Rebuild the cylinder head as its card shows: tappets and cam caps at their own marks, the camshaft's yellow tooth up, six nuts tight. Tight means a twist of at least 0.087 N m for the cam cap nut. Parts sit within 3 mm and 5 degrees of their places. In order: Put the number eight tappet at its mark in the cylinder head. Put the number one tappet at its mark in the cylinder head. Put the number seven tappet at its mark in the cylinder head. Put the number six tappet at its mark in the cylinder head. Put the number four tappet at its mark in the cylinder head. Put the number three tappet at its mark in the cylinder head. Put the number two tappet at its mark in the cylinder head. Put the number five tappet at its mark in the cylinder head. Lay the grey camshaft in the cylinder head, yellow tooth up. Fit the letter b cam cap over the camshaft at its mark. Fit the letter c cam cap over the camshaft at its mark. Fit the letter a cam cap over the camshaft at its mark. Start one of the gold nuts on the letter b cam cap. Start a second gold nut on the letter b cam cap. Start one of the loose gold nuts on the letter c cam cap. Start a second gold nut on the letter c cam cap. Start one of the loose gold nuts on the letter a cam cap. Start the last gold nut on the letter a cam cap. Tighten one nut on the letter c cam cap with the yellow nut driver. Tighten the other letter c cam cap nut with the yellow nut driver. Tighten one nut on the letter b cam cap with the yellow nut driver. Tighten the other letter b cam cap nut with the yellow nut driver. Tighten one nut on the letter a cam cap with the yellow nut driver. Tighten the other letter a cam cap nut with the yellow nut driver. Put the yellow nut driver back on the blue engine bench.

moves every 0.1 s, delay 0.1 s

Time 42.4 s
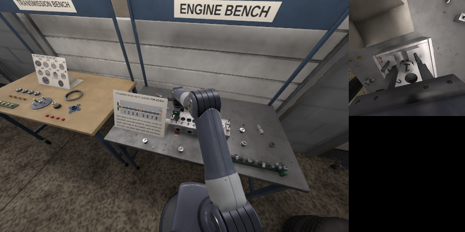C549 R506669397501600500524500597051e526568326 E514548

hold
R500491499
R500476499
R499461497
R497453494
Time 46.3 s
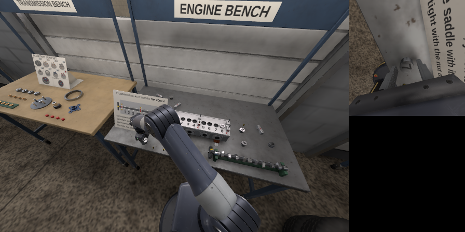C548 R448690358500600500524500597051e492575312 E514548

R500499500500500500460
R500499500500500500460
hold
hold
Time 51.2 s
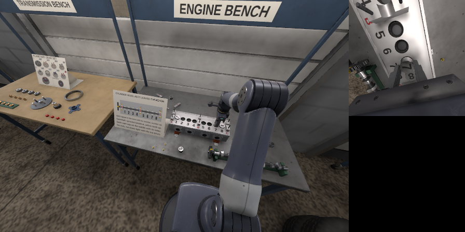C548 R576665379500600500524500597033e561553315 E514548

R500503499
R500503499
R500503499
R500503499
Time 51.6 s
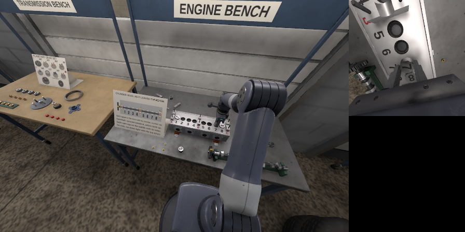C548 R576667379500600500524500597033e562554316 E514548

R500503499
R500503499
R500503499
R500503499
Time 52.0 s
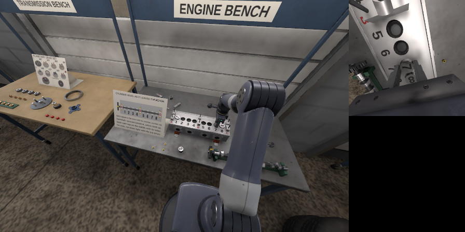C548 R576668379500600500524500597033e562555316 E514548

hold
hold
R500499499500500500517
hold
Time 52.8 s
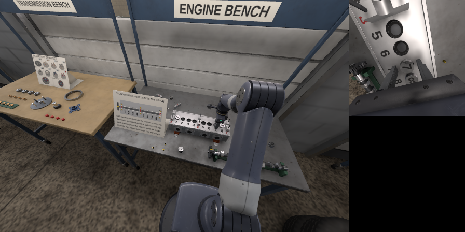C548 R576669379500600499524501597050e562555317 E514548

R504469498
R511459496
R520458493
R533468490
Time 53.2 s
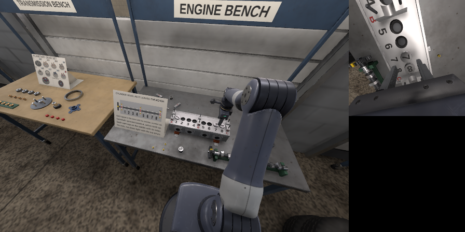C548 R581653378500600500524500597050e562548310 E514548

R544482487
R549497486
R549507486
R549512486
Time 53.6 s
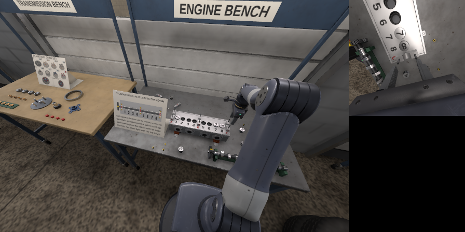C548 R600650373500600500524500597050e571548307 E514548

R549513486
R549514486
R549514486
R547513486
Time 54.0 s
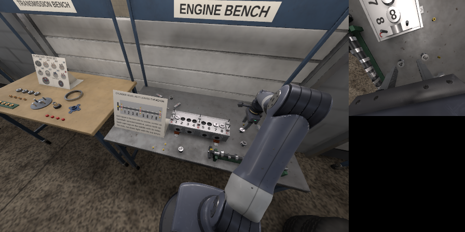C548 R621657368499600499524501597050e582554307 E514548

R548513485
R549514486
R549514486
R549514486
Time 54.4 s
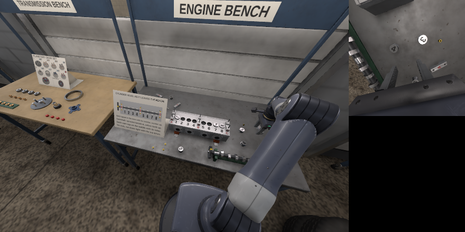C548 R640662363499600499524501597050e591560307 E514548

R547512486
R548513486
R546514486
R544520487
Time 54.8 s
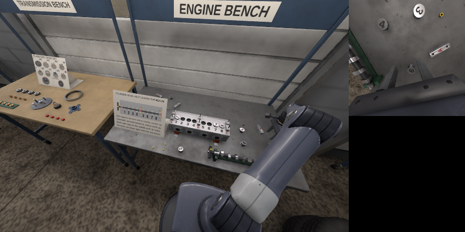C548 R663669357499600499524501597050e607575305 E514548

R537525489
R524529493
R510526497
R502517499
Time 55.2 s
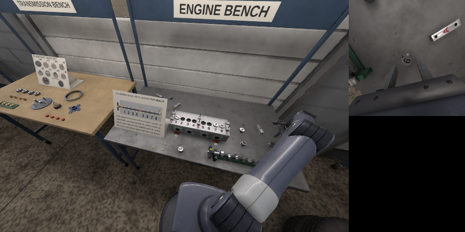C548 R674681354499600499524501597050e614588305 E514548

R500506499
hold
R499499499
hold
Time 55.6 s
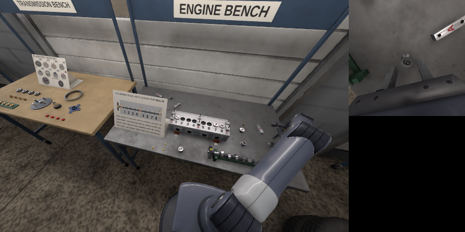C548 R675683353500600499524501597050e614589305 E514548

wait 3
R499499500
hold
R499499500
hold
hold
R499507499
R500514498
R500516498
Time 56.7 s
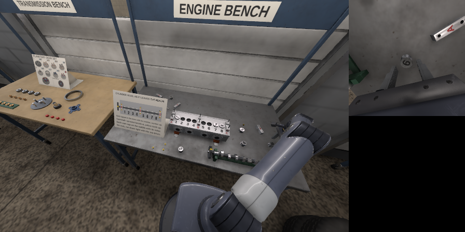C548 R675685354500600499524501597050e615591306 E514548

R500512498
R499507499
R499503499
hold
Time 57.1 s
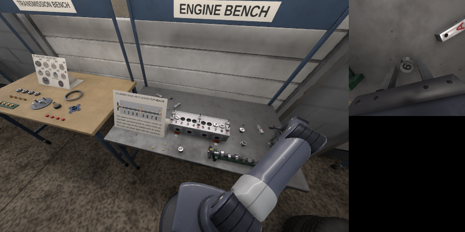C548 R675690353500600500524501597050e615594306 E514548

hold
hold
R500499500501500500460
R500499500501500500460
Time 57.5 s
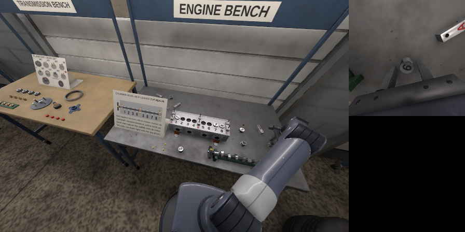C548 R675690353500600500524500597045e616594306 E514548

R499499499500500500460
R499499499500500500464
hold
hold
R498490499
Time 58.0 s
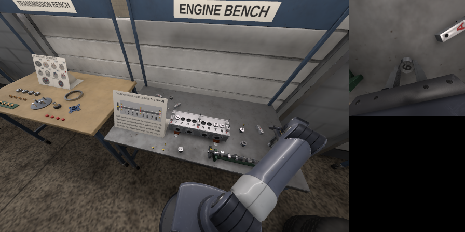C548 R675690353500600500524500597033e616594306 E514548

R497474500
R491459502
R481453504
R470455507
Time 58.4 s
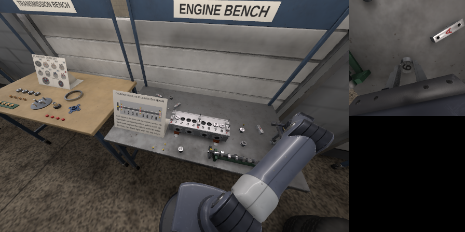C548 R671675355500600500524500597033e611582305 E514548

R460464510
R453473512
R449479513
R448482513
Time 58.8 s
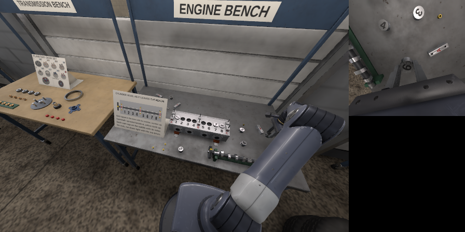C548 R652663360500600500524500597033e599566305 E514548

R449483513
R448482513
R448482513
R449483513
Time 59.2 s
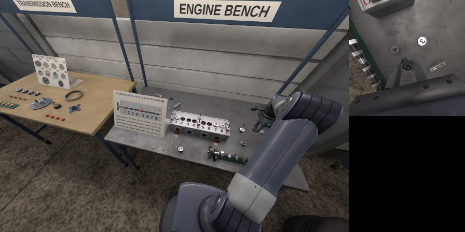C548 R629656365500600500524500597033e586555306 E514548

R449484513
R448483514
R449483513
R448483513
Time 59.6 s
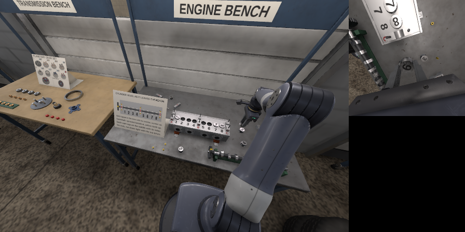C548 R610650371500600500524500597033e577550305 E514548

R449483513
R447484514
R448486513
R449493513
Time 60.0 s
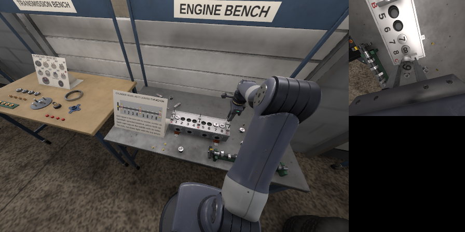C548 R585642377500600500524500597033e563545305 E514548

R450505513
R458522511
R469538508
R481543504
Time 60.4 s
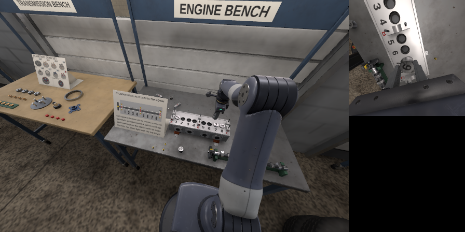C548 R567651382500600500524500597033e556548311 E514548

R492537501
R498524500
R500512499
hold
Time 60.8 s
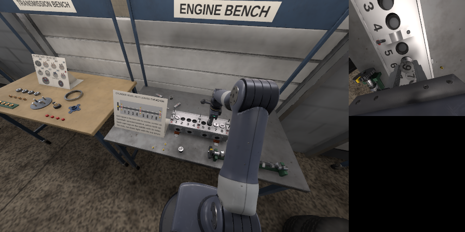C549 R564663383500600500524500597033e556553316 E514548

hold
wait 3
R502499498
hold
hold
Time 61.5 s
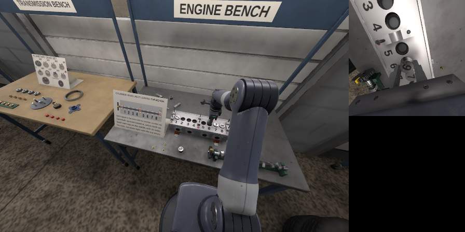C548 R565663382500600500524500597033e556553316 E514548

hold
R500500499
R501501498
R501502498
R500502498
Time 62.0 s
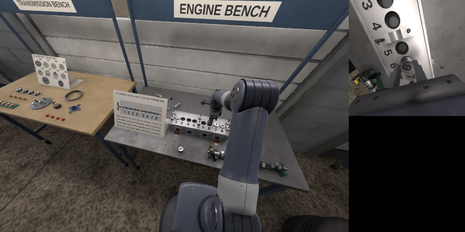C548 R565663382500600500524500597033e556553316 E514548

R500503499
R500503499
R501503499
R500503499
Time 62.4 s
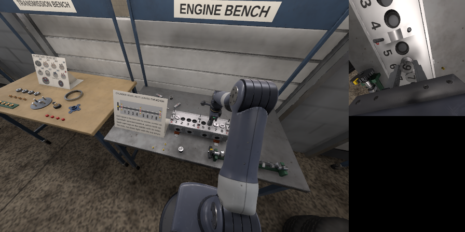C548 R565665382500600500524500597033e556553316 E514548

R500503499
R500503499
R500503499
R500503499
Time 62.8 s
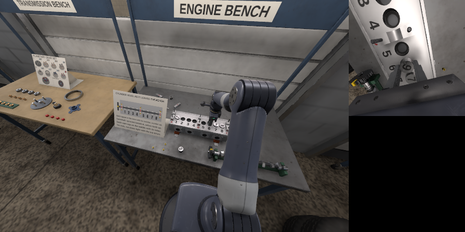C548 R565667382500600500524500597033e556554317 E514548

R500503499
R500504499
hold
R501500499
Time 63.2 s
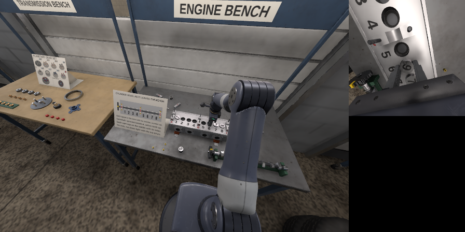C548 R565669382500600500524500597033e556555318 E514548

hold
hold
R500500499
R500500499500500500517
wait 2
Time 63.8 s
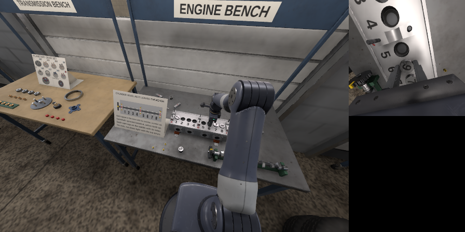C548 R565669382500600500524500597042e556555318 E514548

hold
R501490499
R502473498
R508460495
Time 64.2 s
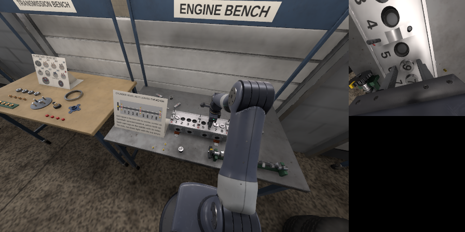C549 R565666382500600500524500597050e556553316 E514548

R518455491
R530459486
R541473480
R548488477
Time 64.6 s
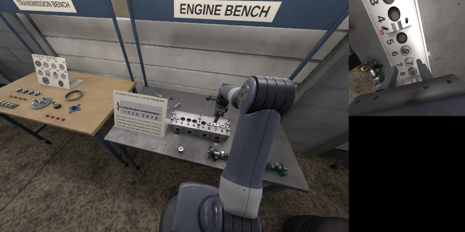C548 R574649378500600500524500597050e560545306 E514548

R550499476
R551506475
R550508476
R550511476
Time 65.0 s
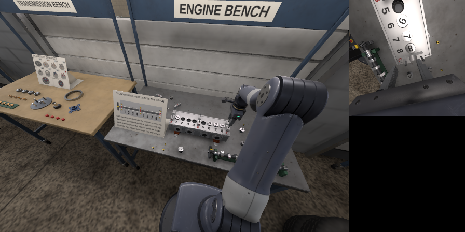C548 R596649368499600500524500597050e570545302 E514548

R549515477
R545522479
R540531481
R532540485
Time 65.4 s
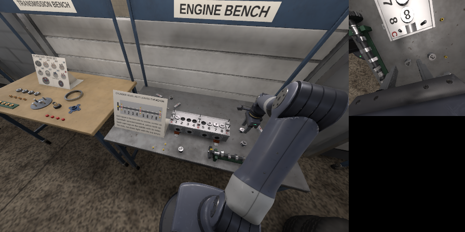C548 R614655360499600500524500597050e578548302 E514548

R524548488
R514546493
R507541496
R502527498
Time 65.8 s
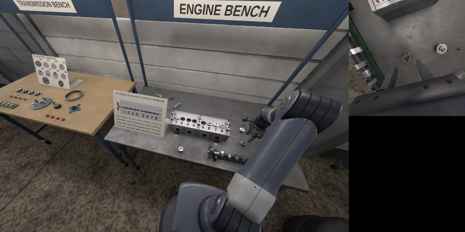C548 R625675355499600500524500597050e589558306 E514548

R500514499
hold
hold
hold
